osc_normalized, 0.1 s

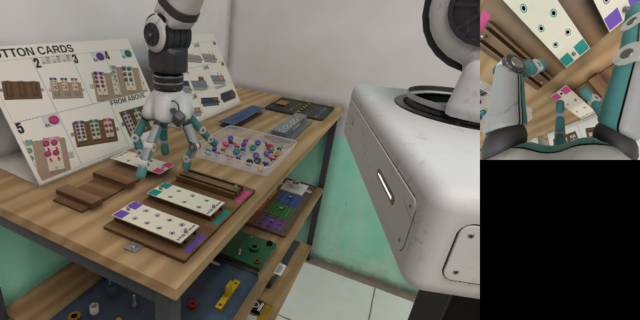R 484 -261 74, -1 1 -100, 90 -43 -1, 77, tips 0 -46 146, 112 -36 129, 27 38 146, -27 38 146, -111 -36 131. Base. Camera 264 410 393, 9 -91 -41, -99 -13 8

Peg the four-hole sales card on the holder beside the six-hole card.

[0.024, -0.020, 0.000, 0.012, -0.009, -0.121, 0.02, 0.000, 0.000, 0.000, 0.000, 0.000, 0.000, 0.000, 0.000, 0.000, 0.000, 0.000, 0.000, 0.000, 0.000, 0.000, 0.000, 0.000, 0.000]
